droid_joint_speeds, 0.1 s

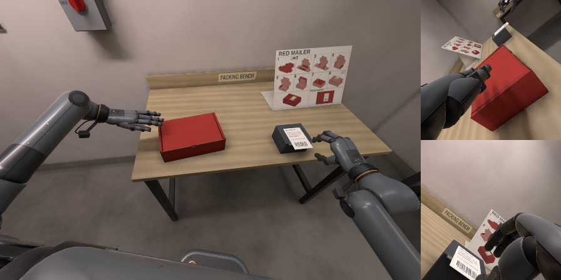R joints -26 46 1 129 26 -15 17, 519 -320 133, 65 17 -74, 71 19 67, 37, tips 17 20 124, 26 73 124, 6 73 124, -13 40 67. L joints 3 63 3 103 102 -69 -57, 525 357 102, 16 -15 -97, -43 88 -21, 26, tips 58 -103 74, 33 -143 97, 6 -149 106, -22 -144 97. Torso joints 634. Base. Head 8 50. Camera 126 11 584, 64 9 -77, 14 -99 0

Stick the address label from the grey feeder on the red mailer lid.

[0.02, -0.13, -0.13, -0.21, -0.05, 0.36, -0.13, 0.62, 0.000, 0.000, 0.000, 0.000, 0.000, 0.000, 0.000, 0.000, 0.000, 0.000, 0.000, 0.000, -0.01, 0.00, 0.01, 0.01, 0.00, 0.00, 0.00, 0.72, 0.000, 0.000, 0.000, 0.000, 0.000, 0.000, 0.000, 0.000, 0.000, 0.000, 0.000, 0.000, 0.000, 0.000, 0.000, 0.00, 0.00, 0.00]
